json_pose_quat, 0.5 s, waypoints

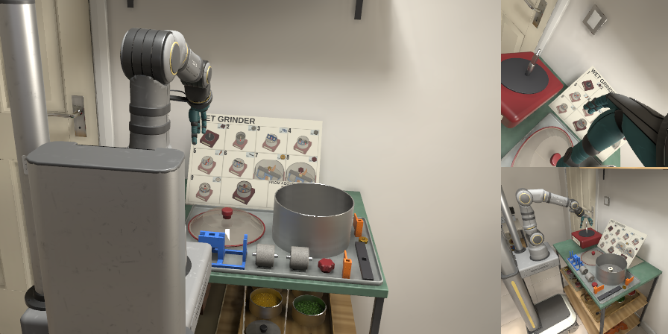R 465 -15 1092, 0 0 -100, 100 0 0, 81, tips 13 -10 103, 20 87 105, 5 89 105. Base. Camera -789 -238 1506, 93 6 -37, 8 -100 4
{"arm": {"position": [0.465, -0.015, 1.092], "rotation": [0.001, 0.708, 0.707, 0.000], "gripper": 0.081, "thumb": [0.013, -0.010, 0.103], "index": [0.020, 0.087, 0.105], "middle": [0.005, 0.089, 0.105]}, "base": [0.000, 0.000, 0.000]}

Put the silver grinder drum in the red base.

{"arm": {"position": [0.458, -0.081, 1.102], "rotation": [-0.019, 0.792, 0.611, -0.010], "gripper": 0.049, "thumb": [0.013, 0.005, 0.105], "index": [0.020, 0.064, 0.106], "middle": [0.005, 0.066, 0.105]}}
